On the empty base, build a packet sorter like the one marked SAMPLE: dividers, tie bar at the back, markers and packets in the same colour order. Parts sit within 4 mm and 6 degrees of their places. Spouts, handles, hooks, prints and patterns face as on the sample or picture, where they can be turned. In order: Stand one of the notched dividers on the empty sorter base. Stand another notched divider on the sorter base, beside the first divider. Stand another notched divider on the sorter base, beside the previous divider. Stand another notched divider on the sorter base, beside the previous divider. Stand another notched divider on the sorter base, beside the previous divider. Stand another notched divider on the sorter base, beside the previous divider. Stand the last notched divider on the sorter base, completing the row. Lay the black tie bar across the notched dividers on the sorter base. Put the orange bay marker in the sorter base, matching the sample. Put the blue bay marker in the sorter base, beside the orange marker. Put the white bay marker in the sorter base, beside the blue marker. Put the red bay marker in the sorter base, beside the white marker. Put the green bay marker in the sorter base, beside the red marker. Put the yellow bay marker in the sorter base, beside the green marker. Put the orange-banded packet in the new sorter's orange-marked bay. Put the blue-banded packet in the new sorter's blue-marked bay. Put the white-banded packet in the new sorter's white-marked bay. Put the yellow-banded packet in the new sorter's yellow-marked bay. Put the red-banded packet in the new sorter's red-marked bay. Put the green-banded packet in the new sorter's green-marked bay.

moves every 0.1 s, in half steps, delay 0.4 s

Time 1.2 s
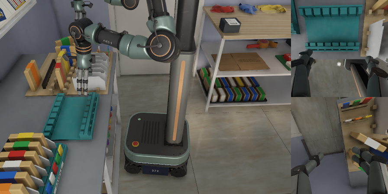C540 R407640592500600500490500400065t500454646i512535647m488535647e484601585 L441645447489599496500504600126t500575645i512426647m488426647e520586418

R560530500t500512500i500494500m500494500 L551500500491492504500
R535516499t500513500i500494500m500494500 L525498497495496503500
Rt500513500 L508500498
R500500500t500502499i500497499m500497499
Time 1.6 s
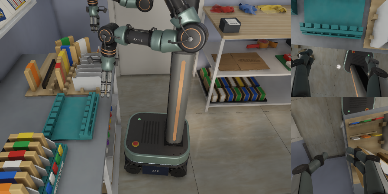C540 R426649596500600500491500400037t500466646i512521647m488521647e504604589 L460650450484598488490510599126t500575645i512426647m488426647e543582433

Rt500509497i500491497m500491497 L500500500
Rt500505500i500499500m500499500
R502494499t500508498i500495499m500495499 L503492501
R502480499t500515494i500490496m500490496e500482500 L501480502e499482498
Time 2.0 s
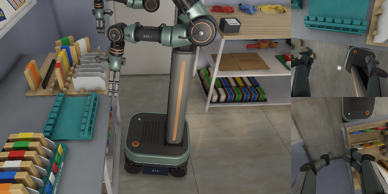C540 R430651595500600500490500400019t500480646i512515647m488515647e508604590 L463650450483597486488512599126t500575645i512426647m488426647e548580436

R500464500t500502500i500499500m500499500e500464500 L500464500e498466501
R501450502t500496503i500506502m500506502e499454503 L500450500e499454498
R501444502i500508503m500508503e499456503 L502446499e498452492
R500448500e498458501 L502450499e499456494
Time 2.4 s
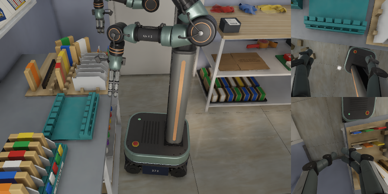C540 R430650595500600500490500400003t500489643i512508645m488508645e508604589 L463648450483598486488512599126t500575645i512426647m488426647e548579435

R500454500e500458500 L502454499e499458498
R502460499e502458499 L500458500e501460502
R502460499e502456499 L501458502e499458503
R502468499e502458499 L501468502e502460508
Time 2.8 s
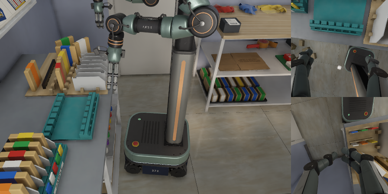C540 R430639596500600500490500400011t500486646i512513647m488513647e508594590 L463638450483598486488512599126t500575645i512426647m488426647e547570434

Re502470499 Le502476510
hold
hold
R501496502 L500496500
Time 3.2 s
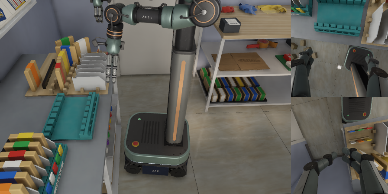C540 R430632595500600500490500400011t500485646i512514647m488514647e508586589 L463630450483598486488512599126t500575645i512426647m488426647e548561435

L502496499
B500500501
B500502510
B499506526
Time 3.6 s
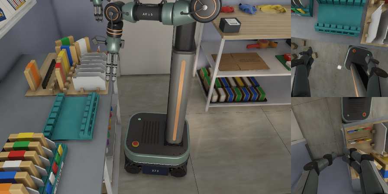C540 R430631595500600500490500400011t500485646i512514647m488514647e508584589 L463630450483598486488512599126t500575645i512426647m488426647e548560436

B498510544
B498512556
B498512559
B498511550
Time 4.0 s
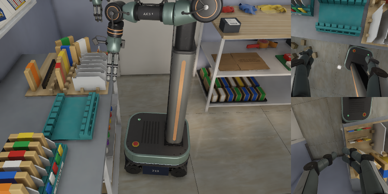C540 R427631591500600500495500400011t500485646i512514647m488514647e506584588 L466629447484597485483513598126t500575645i512426647m488426647e550560436

B499508536
hold
B500500504
B500500501
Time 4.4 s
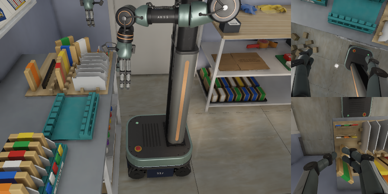C540 R418631569500600500510500401011t500485646i512514647m488514647e496584580 L479630433486598483469512594126t500575645i512426647m488426647e564560436

B500500503
B500501505
B499502507
R503498496 B499503509
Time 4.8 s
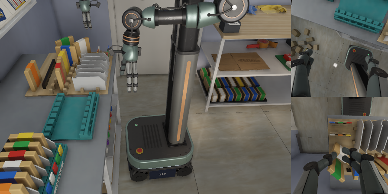C540 R417631568500600500512500401012t500485646i512514647m488514647e495584579 L480630433486598482467512594126t500575645i512426647m488426647e567560437

B500502510
B500502511
B500502513
B499503514
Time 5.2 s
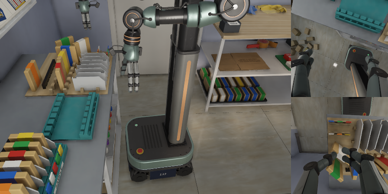C540 R416631565500600500514500401012t500485646i512514647m488514647e494584577 L482630431487598482465512593126t500575645i512426647m488426647e568560437

B500503515
B500504515
B500504516
B499504517
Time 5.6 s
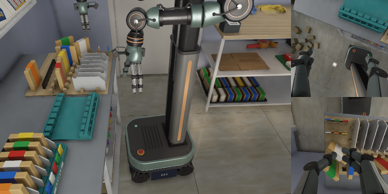C540 R415631560500600500518500402012t500485646i512514647m488514647e492584575 L485630429488598482462512592126t500575645i512426647m488426647e571560438

B499504519
B499504518
B499504519
B499504518
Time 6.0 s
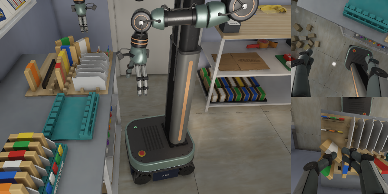C540 R413631553500600500522500402012t500485646i512514647m488514647e490584572 L490630426488598481458512590126t500575645i512426647m488426647e575560439

B500504519
B500504518
B500504518
B499504518
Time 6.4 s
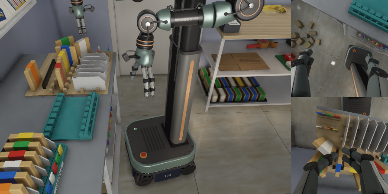C540 R412631545500600500528500404012t500485646i512514647m488514647e487584569 L496630422489598481452512587126t500575645i512426647m488426647e580560440

B499503517
B499503517
B500503516
B500503515
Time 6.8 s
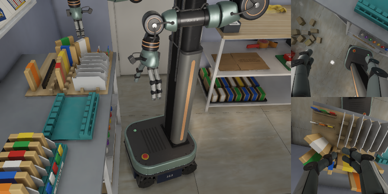C540 R411631539500600500532500405012t500485646i512514647m488514647e485584566 L500630420490598480448512585126t500575645i512426647m488426647e584560441

B500503513
B499503512
B500503511
B500502510
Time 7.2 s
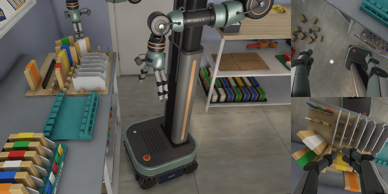C540 R410631533500600500537500407012t500485646i512514647m488514647e483584563 L505630418491598480445512582126t500575645i512426647m488426647e588560443

B500502508
B499501507
B500501505
B500500504
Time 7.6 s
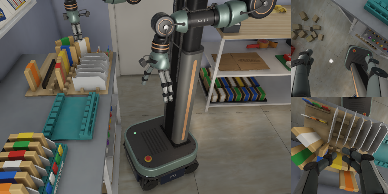C540 R410631528500600500540500408012t500485646i512514647m488514647e481584560 L509630416492598479442512581126t500575645i512426647m488426647e590560444

hold
hold
hold
hold
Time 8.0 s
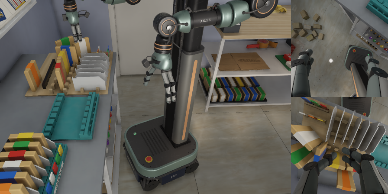C540 R410631526500600500541500409012t500485646i512514647m488514647e481584559 L511630415492598479441512580126t500575645i512426647m488426647e591560445

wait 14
B499501505
B497505518
B493511537
B490515552
B487518562
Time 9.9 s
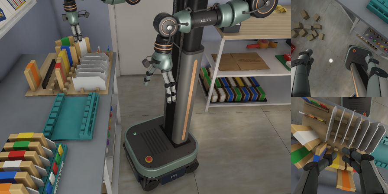C540 R410631526500600500541500409012t500485646i512514647m488514647e481584559 L511630416492598479441512579126t500575645i512426647m488426647e592560445

B487518562
B489516556
B492511542
B496506523
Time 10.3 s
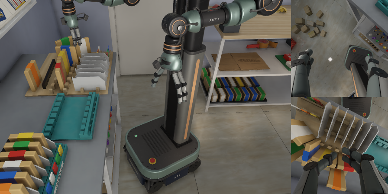C540 R413631510500600500551500414012t500485646i512514647m488514647e480584549 L525629412495598478432513572126t500575645i512426647m488426647e605560452

B499502514
B503502520
B505504538
B506507554
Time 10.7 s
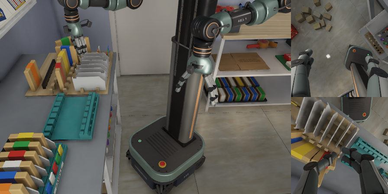C540 R422631489500600501563501422012t500485646i512514647m488514647e480584540 L547630409497598478422512562126t500575645i512426647m488426647e617560459

B506507561
B506508562
B506507554
B504505540
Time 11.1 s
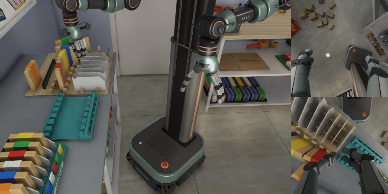C540 R421631480500600500569500428012t500485646i512514647m488514647e477584533 L552629409500597478418513555126t500575645i512426647m488426647e620560465

B502502520
hold
hold
hold
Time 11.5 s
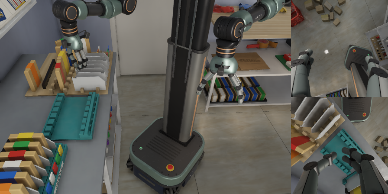C540 R428631455500600500581500441012t500485646i512514647m488514647e473584519 L570630408503598478409512540126t500575645i512426647m488426647e625560474

hold
hold
R501510515499514498500
R498524534496530497500
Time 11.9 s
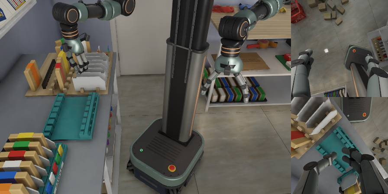C540 R428631454500600500581500442012t500485646i512514647m488514647e472584519 L570630409504598478409512539126t500575645i512426647m488426647e625560475

R498540556496548495500
R497550572494560496500
R498558580493568494500
R497560583491572495500
